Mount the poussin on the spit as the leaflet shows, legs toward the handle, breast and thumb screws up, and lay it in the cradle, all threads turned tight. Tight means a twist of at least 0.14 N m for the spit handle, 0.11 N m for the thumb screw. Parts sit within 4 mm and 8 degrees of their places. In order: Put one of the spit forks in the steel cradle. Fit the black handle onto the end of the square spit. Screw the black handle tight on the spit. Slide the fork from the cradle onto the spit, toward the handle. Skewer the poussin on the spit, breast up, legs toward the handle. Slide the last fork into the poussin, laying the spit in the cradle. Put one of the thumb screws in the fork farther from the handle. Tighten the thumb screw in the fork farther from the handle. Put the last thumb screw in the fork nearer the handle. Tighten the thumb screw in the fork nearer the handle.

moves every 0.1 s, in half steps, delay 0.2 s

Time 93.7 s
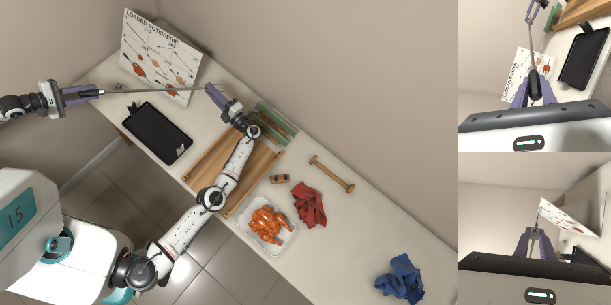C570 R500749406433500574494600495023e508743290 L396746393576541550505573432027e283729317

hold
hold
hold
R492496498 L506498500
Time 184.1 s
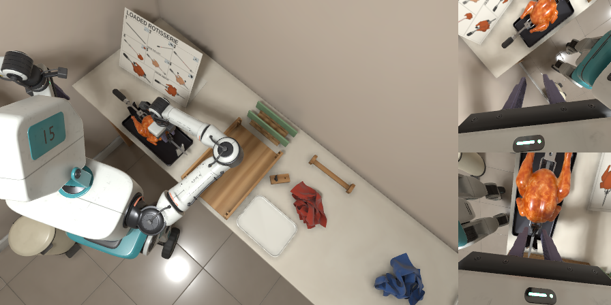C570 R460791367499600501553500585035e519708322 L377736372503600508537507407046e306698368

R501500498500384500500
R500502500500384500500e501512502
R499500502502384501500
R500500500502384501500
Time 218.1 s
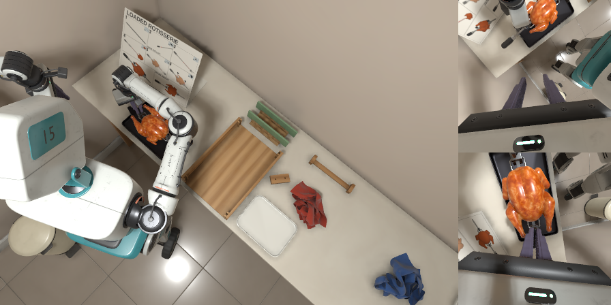C570 R426791398500600500411500455007e482718348 L377736372503600508537507407046e306697368

R500500500499556502500
R502500501500584500500
R502500501500604500500e499484498
R502500501500614500500
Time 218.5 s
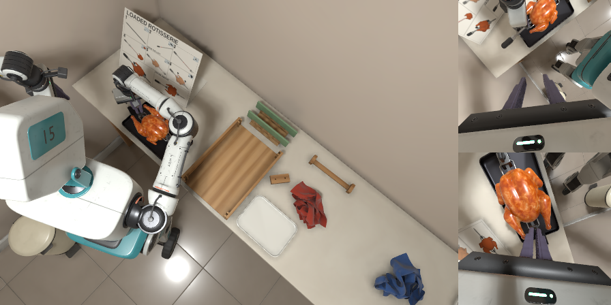C570 R426791397499600500403499475007e482718348 L378736372503600508537507407046e306697368

R502500501500616500500
R502500501501616498500
R501500502501616498500
R501500502500616500500e492480498
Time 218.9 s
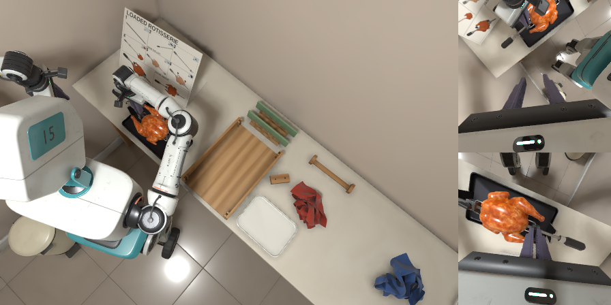C570 R426791397499600500417499555007e482715347 L377736372503600508537507407046e306698368

R503500503500616500500
R504500501500616500500
R504500501500616500500
R502500501500616500500
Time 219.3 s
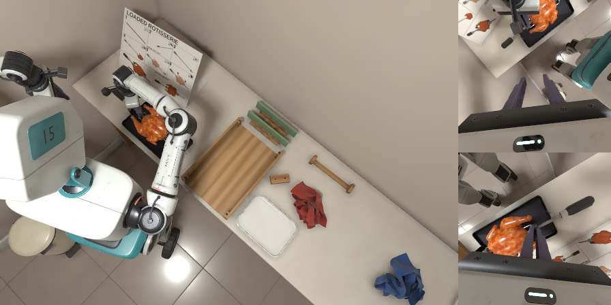C570 R426791397499600500490500599007e480711347 L377736372503600508537507407046e306697368

R502500501501614498500
R502500501501594498500
R502500501500570500500e490484497
R502500501500538500500
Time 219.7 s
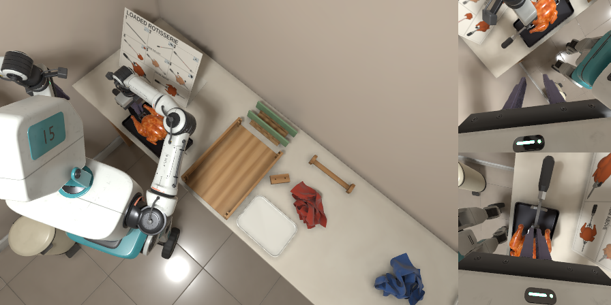C570 R426791397499600501570500571007e480708346 L377736372503600508537507407046e306697368

R502500501501512498500
hold
hold
R501500502500500500528
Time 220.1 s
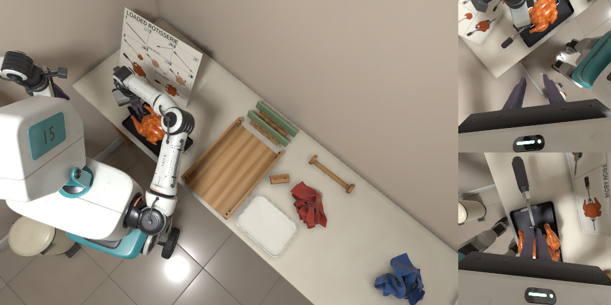C570 R426791397499600501589500545007e478706346 L377736372503600508537507407046e306698368

hold
hold
hold
hold
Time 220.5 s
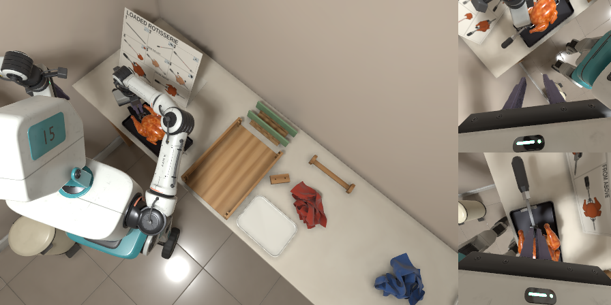C570 R426791397499600500589501545010e478706346 L377736372503600508537507407046e306698368

hold
R501500498500486500500
R501500498500460500500
R500500500500430500500
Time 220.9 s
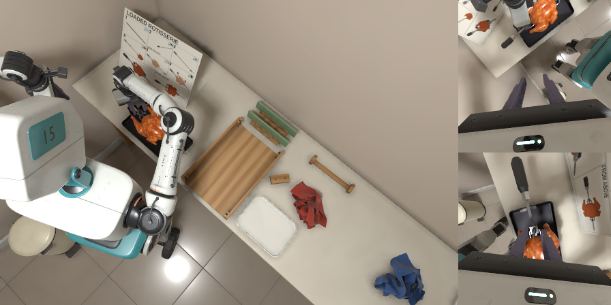C570 R426791398499600501589500545035e478706346 L377736372503600508537507407046e306698368

R498500499500404500500
R500500500500390500500
R500500500500384500500
R500500500502384499500e503510503
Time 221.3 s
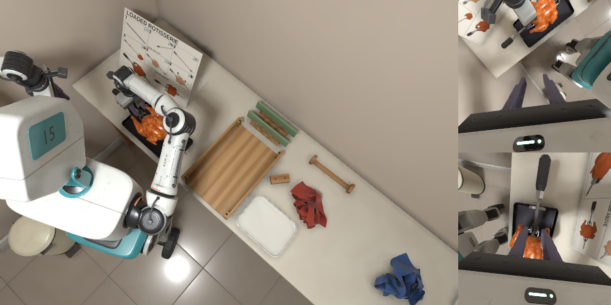C570 R426791397499600500557500582035e480709346 L377736372503600508537507407046e306698368

R500502500502384501500
R500500500500384500500
R500500500500384500500
R500500500501384498500
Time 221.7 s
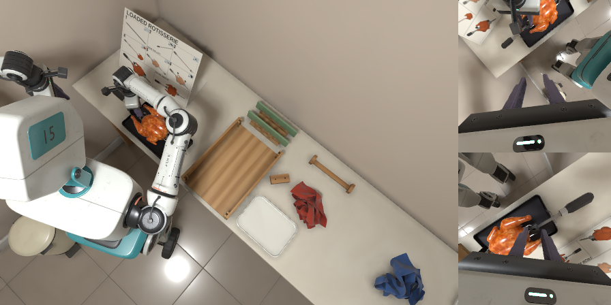C570 R426791397499600501473499596035e481712347 L377736372503600508537507407046e306697368

R500500500501384498500
R498500499500384500500e499508502
R500500500500384500500
R500500500500396500500
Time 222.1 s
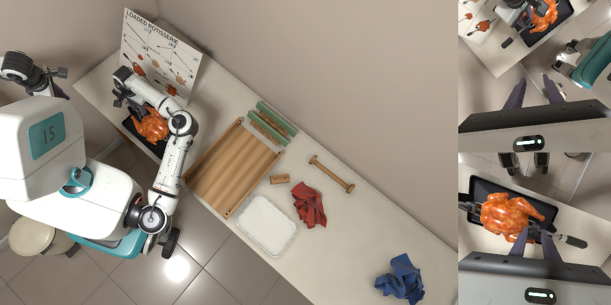C570 R426791397500600500408500540035e482716348 L377736372503600508537507407046e306698368

R500500500500418500500
R500500500500446500465
R500500500500476500500
hold
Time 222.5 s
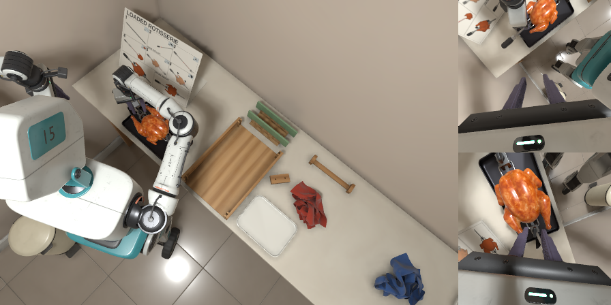C570 R426791397500600500406500465035e482718348 L377736372503600508537507407046e306698368

R500500500
hold
hold
R500500500500516500500
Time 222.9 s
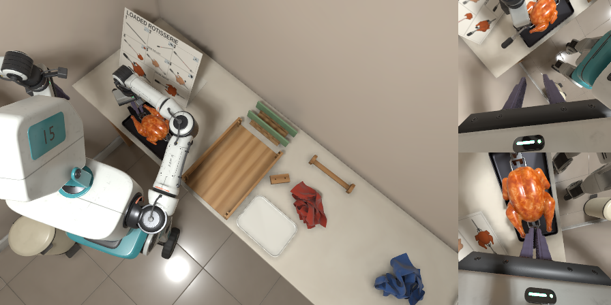C570 R426791397500600500411500455007e482718348 L377736372503600508537507407046e306698368

R500500500500540500500
R500500500500570500500
R500500500500596500500
R500500500500610500500e497480497
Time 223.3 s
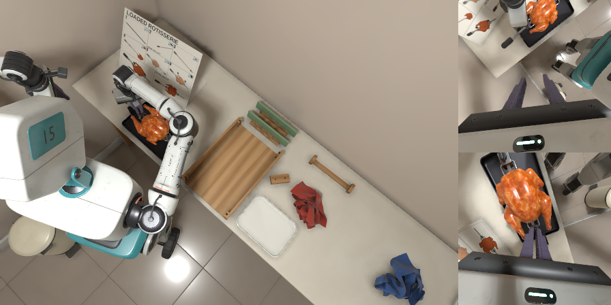C570 R426791397500600500403500475007e482718348 L377736372503600508537507407046e306698368

R500500500500616500500
R500500500500616500500
R499500502500616500500
R499500502500616500500
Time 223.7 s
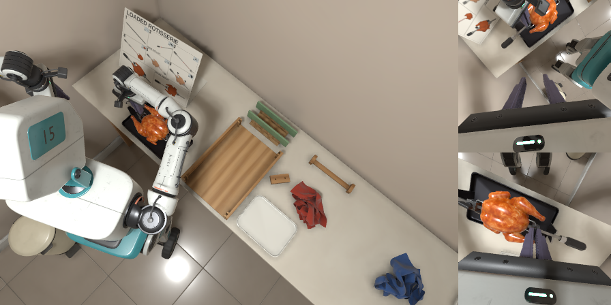C570 R426791397500600500417500555007e482715347 L377736372503600508537507407046e306697368

R499500502500616500500
R500500500500616500500
R499500502502616501500e495480496
R499500502502616501500
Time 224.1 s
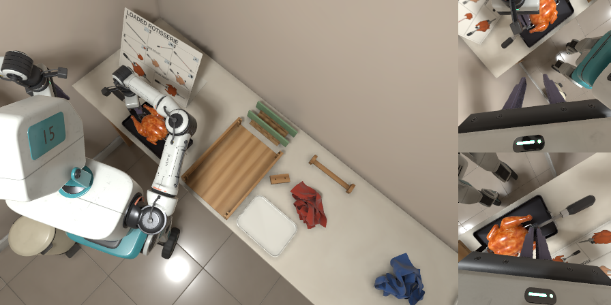C570 R426791397500600500490500599007e481712347 L377736372503600508537507407046e306697368

R501500502500616500500
R502500501500604500500
R502500501500584500500
R502500501501554498500e490484497
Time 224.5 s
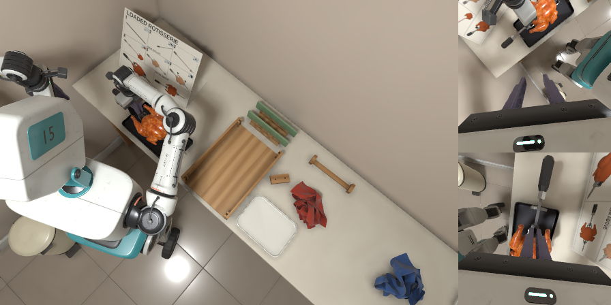C570 R426791397499600500570501572007e480709347 L377736372503600508537507407046e306697368

R502500501501524498500
hold
hold
R501500502500500500528
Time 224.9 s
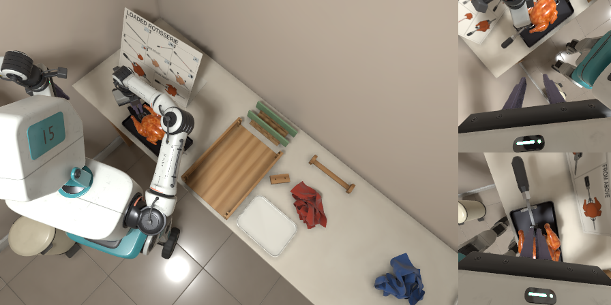C570 R426792397499600500590500544007e478706346 L377736372503600508537507407046e306697368

hold
hold
R502500501
hold
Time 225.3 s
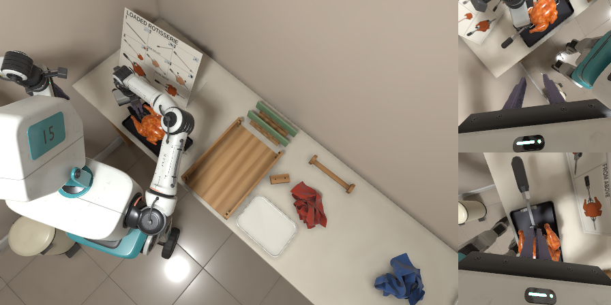C570 R426792397499600500590501544007e478706346 L377736372503600508537507407046e306697368

hold
R500500500501494498500
R500500500501472498500
R498500499500446500500
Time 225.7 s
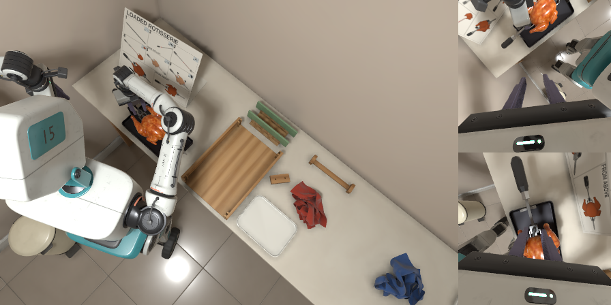C570 R426791397499600500589500545035e479706346 L378736372503600508537507407046e306697368

R500500500500416500500
R500500500500394500500
R500500500500386500500
R500500500500386500500
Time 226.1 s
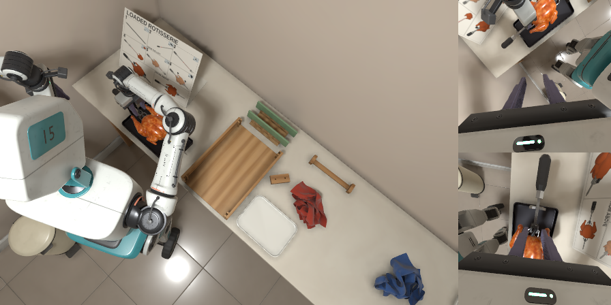C570 R426791397500600500557500582035e479708346 L378736372503600508537507407046e306697368

R500500500500384500500e504510501
R500500500500384500500
R500500500500384500500
R500500500500384500500
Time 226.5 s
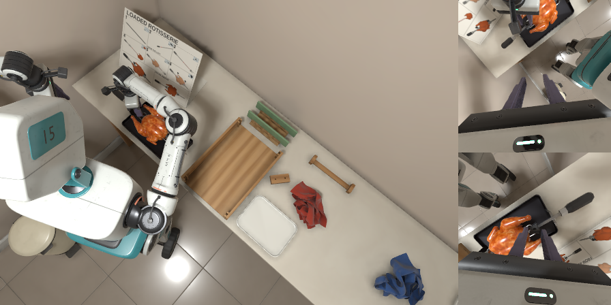C570 R426791398500600500473500596035e481712347 L377736372503600508537507407046e306697368

R500500500500384500500
R500500500500384500500
R500500500500384500500
R500500500502388501500
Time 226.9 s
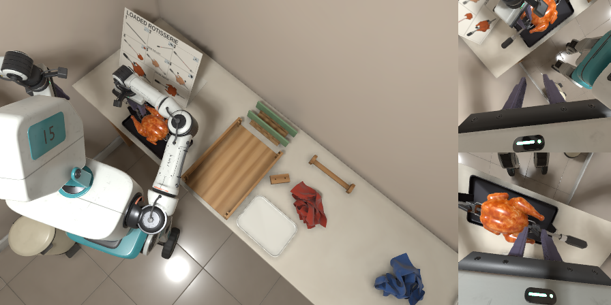C570 R426791397499600500408500540035e482715348 L377736372503600508537507407046e306697368

R500500500502406501500e502502501
R501500498501430498465
R500500500501462498500
R500502500500488500500
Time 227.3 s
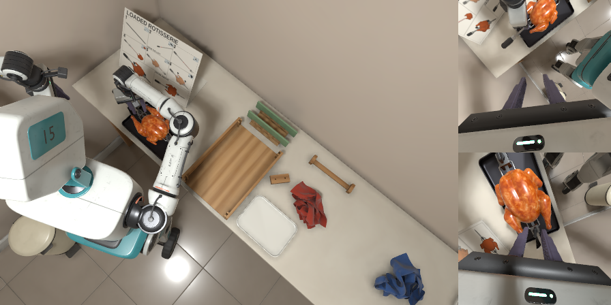C570 R426791397500600500406500465035e483718348 L378736372503600508537507407046e306697368

R500500500
hold
hold
R500500500500506500500
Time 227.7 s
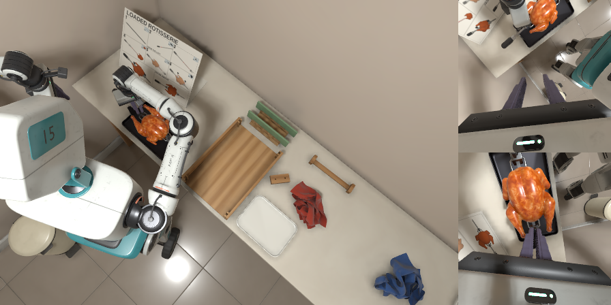C570 R426791397500600500411500455007e482718348 L378736372503600508537507407046e306697368

R500500500500528500500
R500500500500554500500
R500500500500584500500
R500500500500606500500
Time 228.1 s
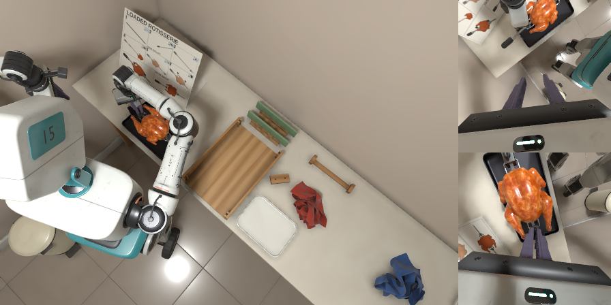C570 R426792397500600500405500469007e482718348 L377736372503600508537507407046e306697368

R500500500500614500500
R499500502500614500500e497486497
R501500502500616500500
R501500502500616500500
